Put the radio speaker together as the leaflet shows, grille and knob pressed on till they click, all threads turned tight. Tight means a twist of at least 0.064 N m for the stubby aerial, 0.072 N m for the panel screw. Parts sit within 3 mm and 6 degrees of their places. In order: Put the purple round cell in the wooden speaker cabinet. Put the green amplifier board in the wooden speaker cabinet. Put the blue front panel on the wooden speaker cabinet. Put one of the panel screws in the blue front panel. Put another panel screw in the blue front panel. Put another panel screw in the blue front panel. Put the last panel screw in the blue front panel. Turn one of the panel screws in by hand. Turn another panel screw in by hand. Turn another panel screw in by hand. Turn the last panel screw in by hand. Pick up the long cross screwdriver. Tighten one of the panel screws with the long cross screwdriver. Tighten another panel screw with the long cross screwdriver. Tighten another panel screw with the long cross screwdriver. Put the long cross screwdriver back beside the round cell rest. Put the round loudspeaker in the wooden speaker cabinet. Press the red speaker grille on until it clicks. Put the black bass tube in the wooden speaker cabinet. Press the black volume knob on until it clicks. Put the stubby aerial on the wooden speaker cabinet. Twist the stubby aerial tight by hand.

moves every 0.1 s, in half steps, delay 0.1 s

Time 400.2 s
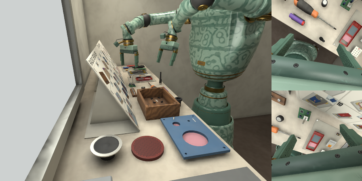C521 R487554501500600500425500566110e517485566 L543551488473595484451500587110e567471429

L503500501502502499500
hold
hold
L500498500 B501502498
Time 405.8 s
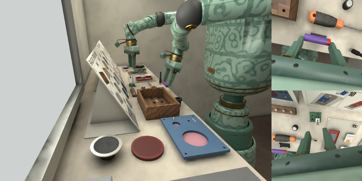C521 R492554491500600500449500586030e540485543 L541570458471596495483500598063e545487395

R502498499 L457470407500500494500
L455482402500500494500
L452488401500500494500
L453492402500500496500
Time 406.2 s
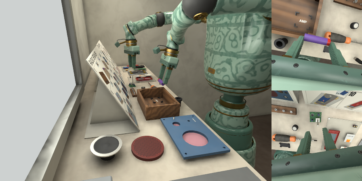C521 R492554491500600500449500586030e540485543 L532563439476597496483500599063e545481374

L453494402500498496500
L454498400500498496500
L456504404500500494500
L460514413501500493500
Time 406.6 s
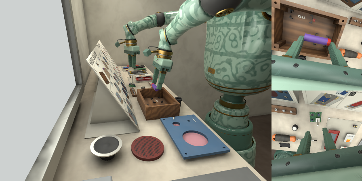C521 R492554491500600500449500586030e540485543 L521562418480598497482500598063e551481354

L468522429501500493500
L484534461
L495536489
L501522502498500501500
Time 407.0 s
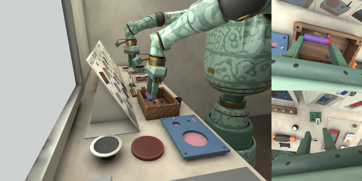C521 R492554491500600500449500586030e540485543 L514567403485599498483499598063e556485346

hold
hold
hold
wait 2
L502496499
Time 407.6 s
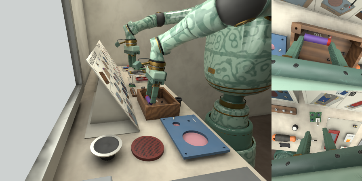C521 R492554491500600500449500586030e540485543 L514570403485599497483500598063e555487346

hold
hold
R500528504 L499518503490500498500
R500558506500502500500 L499536503483500496500
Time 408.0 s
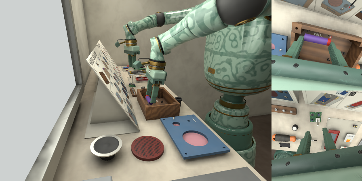C521 R492556491500600500449500586030e540487543 L514571403485599495483503598063e555487348

R500570504 L499538503488500498500
R501564502 L498528501496500500500
R502550499 L501516502
R500534500 L502506506503500501500
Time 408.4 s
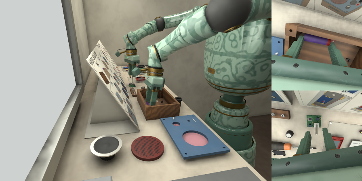C521 R492569492501600500450500587030e540493541 L514577403487598489483509598063e553490352

R501516502 L502504504510500502500
L500506500517500504500
R502498499 L501510497
L501510497505500502500
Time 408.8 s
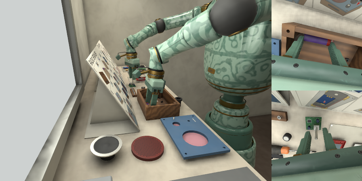C521 R492572492500600500450500587030e541495541 L513579404485599497483500598063e555493349

L503510501
L503508501
L503502501
L503500501
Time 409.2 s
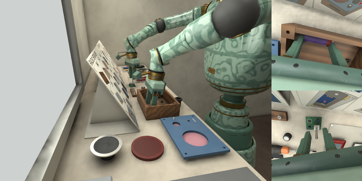C521 R492572492500600500450500587030e541495541 L513580404484599497483500598063e555493349

L503498501
hold
hold
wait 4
R502498499500500500470 L503498501500500500510
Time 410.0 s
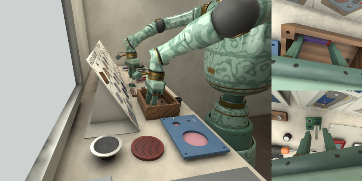C521 R492573492500600500450500587030e541495541 L513580404484599498483500598063e555493349

L503498501500500500508
hold
hold
R504484494 L499482498
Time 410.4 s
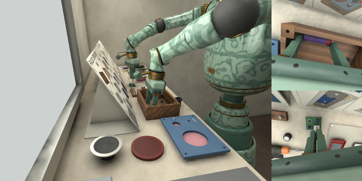C521 R492572492500600500450500587005e541495541 L514580404484599498483500598071e555493349

R511454485500502500500 L500452500
R523440462500504500500 L508434488501500497500
R537444433500504500500 L519432468502500495500
R547456414500504500500 L531448444501500493500
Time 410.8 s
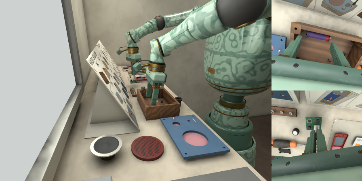C521 R495563486500600500452500588004e540491541 L515569402485599498483499598071e556488346

R551466408 L541474422500500494500
R552474405499502498500 L549490410500500494500
R553478404499502498500 L551496408500500494500
R553482404500504500500 L551500408500500494500
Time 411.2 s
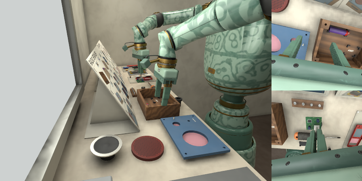C521 R507556462500600500454500589004e534486528 L525564382490599499483500598071e570483328

R552486405 L550502406500500496500
R551488403500502500500 L550504406500500496500
R553490402499504498500 L551504408500500494500
R548502413 L549506410500500494500
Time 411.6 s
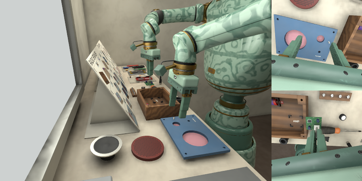C521 R517554444500600501456500590004e532484515 L534564365493600499483500599071e584483319

R539520427498504501500 L549510408500500496500
R528534452 L548514413500500494500
R513542479498502501500 L544518419500500494500
R503536497 L534524441500500494500
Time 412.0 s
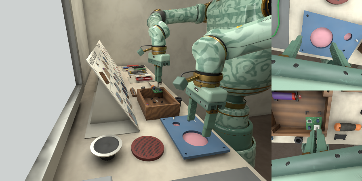C521 R524559430500600500458500591004e532486500 L544567345497600500483500599071e601484311

L517534469500498496500
L508530488
R501498502 L503514497499500498500
hold
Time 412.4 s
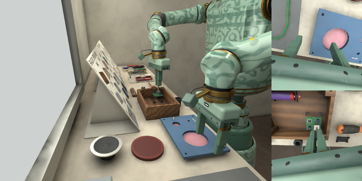C521 R524563430500600500458500591004e532489500 L548573338500600500482500598071e606485310

hold
hold
R496512500494500490500 L500498500500500500476
R491524499487502479500 L498502501
R492528501491502482500 L495520504
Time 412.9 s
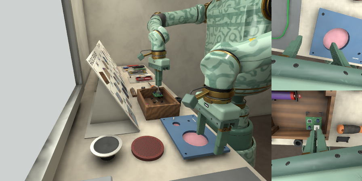C521 R524564430503600498458503591004e532491500 L548573338500600500483500599071e606485310

R496526500494500492500 L494536507e474504506
R496516502 L495538504
R495506504501500502500 L498528501
R501504502507500512500 L503516501
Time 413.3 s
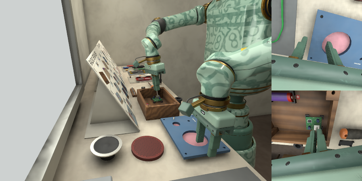C521 R522569430512599493459512591004e533496502 L546579339501600500483500599047e602486311

R507506497513500521500
R505508496511500515500
R504508498
hold
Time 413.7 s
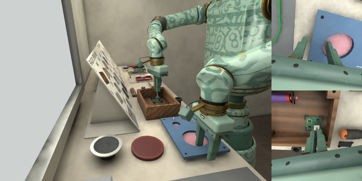C521 R523570429502600500459501591005e533495498 L547582339500600500483500598047e601487312

hold
hold
R501504502502500499521 L500500500500500500460
L498498501500500500460
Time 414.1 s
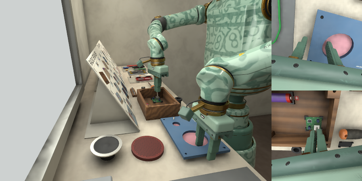C521 R523570430501600500459501591004e533495498 L547582339500600500483500598047e601487312

R501504502499500498500 L498498501500500500460
R500500500 L500498500501500502490
R500494500 L503494501501500502490
R502474499 L503470501500500500490
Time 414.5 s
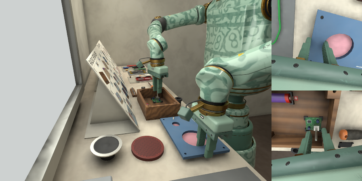C521 R523571430502600500459501591025e533495498 L546582339500600500483500599029e601487312

R502450504 L499444503
R498434522500498500500 L494424518
R496430543501494502500 L487418538
R493450568501492502500 L478432561
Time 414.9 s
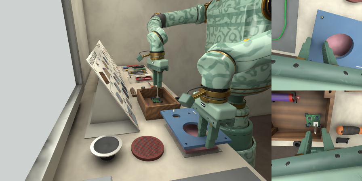C521 R523560433501600500458501591025e532486504 L546569342500600500483500599029e604483311

R492476586500492500500 L467450578
R490492591500494500500 L463464589
R491496584502494499500 L463474593e422482530
R495500567502494499500 L463482593503500501500
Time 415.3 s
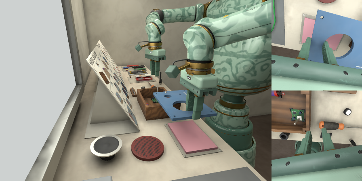C521 R521555450500600499453501588025e533483522 L539559359500600499483501598029e589480316

R496500547501494502500 L460484592
R497500525 L461488594
R501500508 L463492593
L466500585
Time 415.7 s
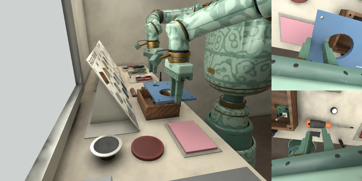C521 R520555459500600500450500587025e534483528 L531557376500600499482501598029e575478324

L470510575
L482522546
L493530520
L500522504
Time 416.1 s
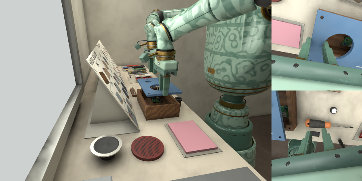C521 R520555459500600500450500587025e534483528 L525560392500600499483501598029e563481336

hold
hold
hold
L500512500503500501500
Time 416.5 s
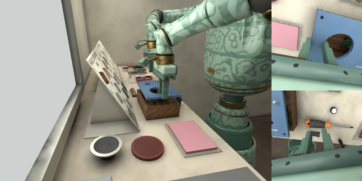C521 R520555459500600500450500587025e534483528 L525562392500600500483500598029e563481336

L500524500
L500528500
L500524500502500499500
L500518500
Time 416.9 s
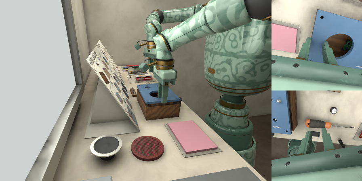C521 R520555459500600500450500587025e534483528 L525567392500600501483499598029e563484336

L500512500
L502506499
hold
hold
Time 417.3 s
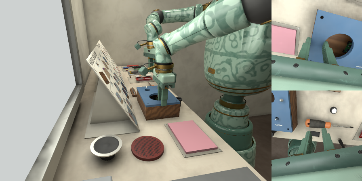C521 R520555459500600500450500587025e534483528 L525569392500600501483499598029e562486336

L503498501
hold
L503496501
hold
L503500501
hold
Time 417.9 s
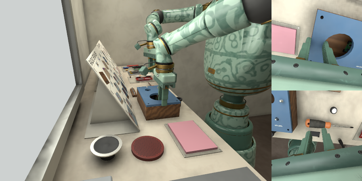C521 R520555459500600500450500587025e534483528 L525569392500600501482499598029e563486336

hold
L500500500
hold
R500500500500500500493 L500502500501500502515
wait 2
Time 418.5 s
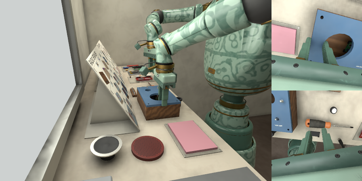C521 R520555459500600500450500587024e534483528 L525569392500600501483499598029e563486336

hold
R490504513500498500500 L503482497500502500500
R467512535500496500500 L505452491500506500500
R445522555500496500500 L510438468500512500500
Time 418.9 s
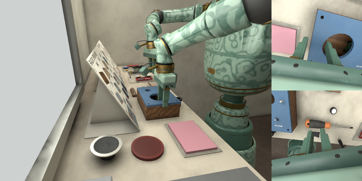C521 R519555460500600500450500586018e534484528 L525569392500600501483499599044e563486336

R432528567500496500500 L522446433500516500500
R428530571 L530462405499518498500
R424528573500496500500 L534476395499516498500
R426530572 L536486392499516498500
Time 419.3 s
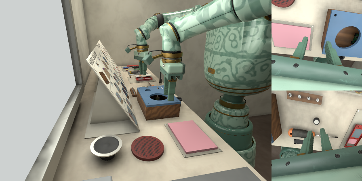C521 R505561473501600500447500585018e537488536 L529557379500600501494499600044e574480325

R431528570501498502500 L536490392497514499500
R440524559501496502500 L534492395497514499500
R454518545501496502500 L532494400500514500500
R470510527 L529496412500516500500
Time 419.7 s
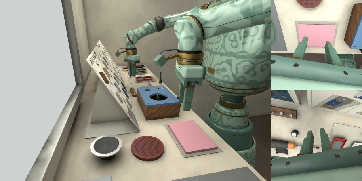C521 R489568490501600500445500583018e539494538 L537555353500600501506499600044e597480312

R488504512 L522498433497518499500
L514498460497514499500
L506500482
hold
